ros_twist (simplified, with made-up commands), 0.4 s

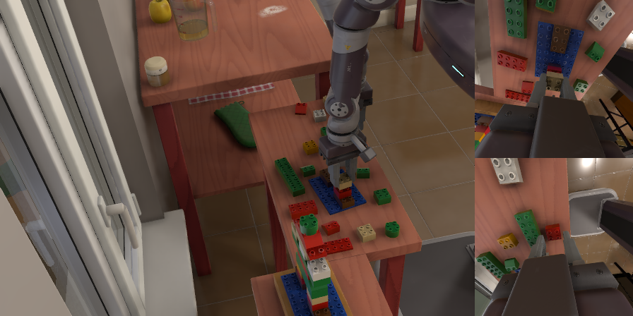R 290 -177 810, 0 0 -100, -100 -4 0, 37. L 377 34 837, 0 0 -100, -99 -17 0, 30. Base. Camera 656 958 1759, -3 -75 -65, -98 15 -12

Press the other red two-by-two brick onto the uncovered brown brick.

right_twist: {linear: {x: 0.000, y: 0.000, z: -0.007}, angular: {x: 0.00, y: 0.00, z: 0.00}}
right_gripper: {position: 0.037}
left_twist: {linear: {x: -0.001, y: 0.000, z: 0.000}, angular: {x: 0.00, y: 0.00, z: 0.00}}
left_gripper: {position: 0.000}
cmd_vel: {linear: {x: 0.000, y: 0.000}, angular: {z: 0.000}}
